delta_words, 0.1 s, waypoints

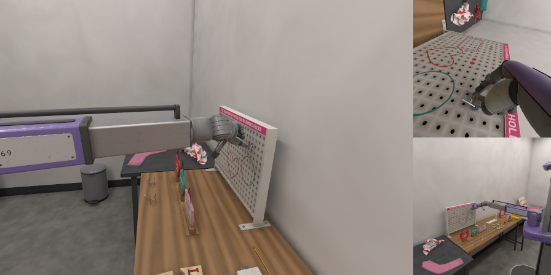R 164 246 769, 80 49 34, -33 -11 94, 12, tips 23 44 120, 22 61 122, 4 83 123, -8 25 75, -17 29 66. Base. Camera 567, 2 29 96, 100 -6 0

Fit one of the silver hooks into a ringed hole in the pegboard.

R right 3 down 12 away 1 tipaway 0 close 1t499501500i500499499m500501500r500500500l501500501 B500500501
